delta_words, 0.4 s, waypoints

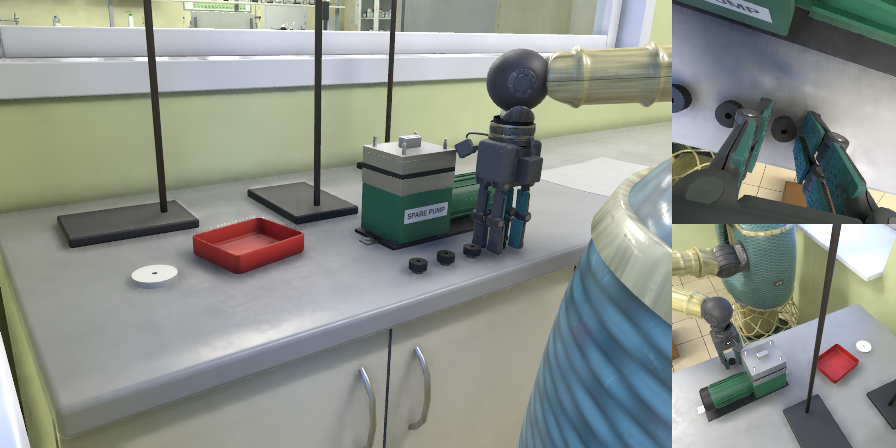R 255 296 827, -1 100 0, 83 1 56, 34. Camera 320, 1 32 95, 100 -2 0

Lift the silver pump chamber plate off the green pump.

R left 2 up 113 away 2 cw 19
